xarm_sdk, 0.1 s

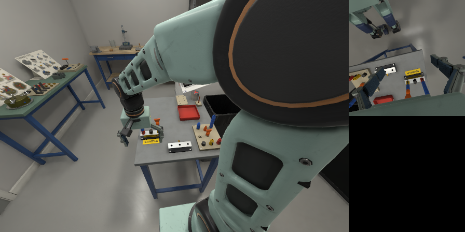R 334 217 220, 0 0 -100, 0 100 0, 138. Base. Camera 3 124 663, 74 -10 -67, -14 -99 0
arm.set_servo_cartesian([334.2, 216.7, 219.9, 180.0, 0.0, -179.9])
arm.set_gripper_position(850)
base.move(0.0, 0.0, 0.0)

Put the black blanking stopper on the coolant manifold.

arm.set_servo_cartesian([352.0, 169.9, 219.9, 180.4, -0.1, -180.0])
base.move(0.1, 0.0, 0.0)
